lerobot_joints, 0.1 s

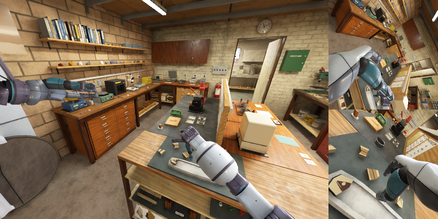R joints 54 19 -45 87 10 -92 44, 794 -103 87, -4 -18 -98, 98 -18 -1, 43, tips 22 15 153, 21 102 155, 8 54 93. L joints 30 58 24 136 71 -78 120, 532 335 592, 55 -82 -14, -75 -56 35, 119, tips 21 14 152, 30 -130 154, 6 -130 154. Torso joints 563. Camera 127 10 699, 91 11 -39, 12 -99 0
{"right_j1.pos": 54.4, "right_j2.pos": 18.7, "right_j3.pos": -45.4, "right_j4.pos": 87.1, "right_j5.pos": 10.2, "right_j6.pos": -91.7, "right_j7.pos": 44.2, "right_grip.pos": 36, "right_thumb_x.pos": 21.6, "right_thumb_y.pos": 14.7, "right_thumb_z.pos": 153.3, "right_index_x.pos": 21.2, "right_index_y.pos": 101.6, "right_index_z.pos": 154.5, "right_middle_x.pos": 8.4, "right_middle_y.pos": 54.5, "right_middle_z.pos": 92.8, "left_j1.pos": 29.9, "left_j2.pos": 57.8, "left_j3.pos": 23.6, "left_j4.pos": 135.5, "left_j5.pos": 71.4, "left_j6.pos": -77.9, "left_j7.pos": 120.2, "left_grip.pos": 100, "left_thumb_x.pos": 21.4, "left_thumb_y.pos": 13.5, "left_thumb_z.pos": 151.9, "left_index_x.pos": 29.9, "left_index_y.pos": -129.6, "left_index_z.pos": 153.6, "left_middle_x.pos": 5.8, "left_middle_y.pos": -130.1, "left_middle_z.pos": 154.5, "t1.pos": 563.0}

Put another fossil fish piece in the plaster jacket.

{"right_j1.pos": 49.7, "right_j2.pos": 25.6, "right_j3.pos": -35.4, "right_j4.pos": 88.2, "right_j5.pos": 23.5, "right_j6.pos": -77.6, "right_j7.pos": 39.5, "right_grip.pos": 36, "right_thumb_x.pos": 21.6, "right_thumb_y.pos": 14.8, "right_thumb_z.pos": 153.3, "right_index_x.pos": 20.9, "right_index_y.pos": 101.5, "right_index_z.pos": 154.5, "right_middle_x.pos": 8.4, "right_middle_y.pos": 54.7, "right_middle_z.pos": 92.4, "left_j1.pos": 30.0, "left_j2.pos": 57.9, "left_j3.pos": 23.4, "left_j4.pos": 135.5, "left_j5.pos": 71.3, "left_j6.pos": -77.9, "left_j7.pos": 120.3, "left_grip.pos": 100, "left_thumb_x.pos": 21.3, "left_thumb_y.pos": 13.5, "left_thumb_z.pos": 151.9, "left_index_x.pos": 29.9, "left_index_y.pos": -129.5, "left_index_z.pos": 153.6, "left_middle_x.pos": 5.8, "left_middle_y.pos": -130.1, "left_middle_z.pos": 154.5, "t1.pos": 562.9}
